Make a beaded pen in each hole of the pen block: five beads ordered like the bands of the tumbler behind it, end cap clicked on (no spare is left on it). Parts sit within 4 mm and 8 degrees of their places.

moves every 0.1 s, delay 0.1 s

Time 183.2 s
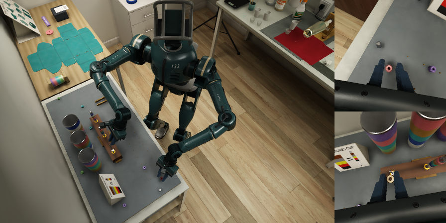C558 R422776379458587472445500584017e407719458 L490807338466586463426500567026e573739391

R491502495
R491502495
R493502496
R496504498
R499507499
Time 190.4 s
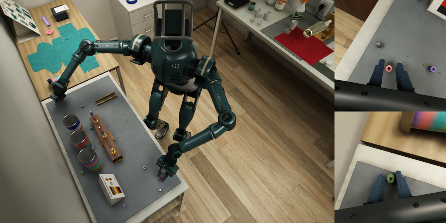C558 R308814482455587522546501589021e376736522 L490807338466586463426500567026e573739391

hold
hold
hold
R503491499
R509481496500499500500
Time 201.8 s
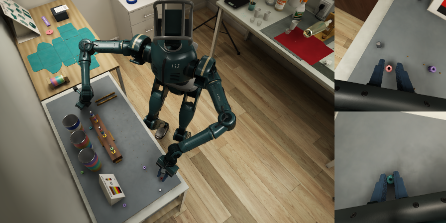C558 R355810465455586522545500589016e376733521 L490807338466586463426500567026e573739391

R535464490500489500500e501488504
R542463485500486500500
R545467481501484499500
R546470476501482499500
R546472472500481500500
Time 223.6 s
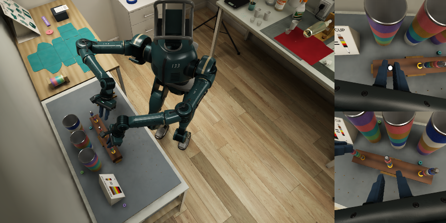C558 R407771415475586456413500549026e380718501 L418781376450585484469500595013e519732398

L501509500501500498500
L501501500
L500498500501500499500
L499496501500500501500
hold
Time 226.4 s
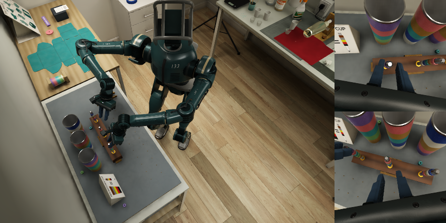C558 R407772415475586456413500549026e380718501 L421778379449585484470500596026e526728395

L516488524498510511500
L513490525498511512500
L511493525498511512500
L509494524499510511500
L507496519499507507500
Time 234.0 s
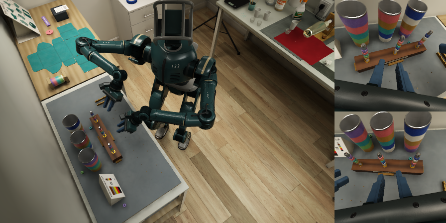C558 R412765426456576452426500567026e380715502 L430771397426567496495500600026e546731389

hold
hold
hold
hold
hold
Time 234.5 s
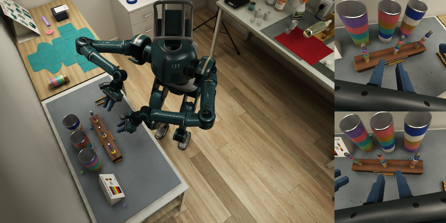C558 R412765426456576452426500567026e380715502 L430771397426567496495500600026e546731389

done
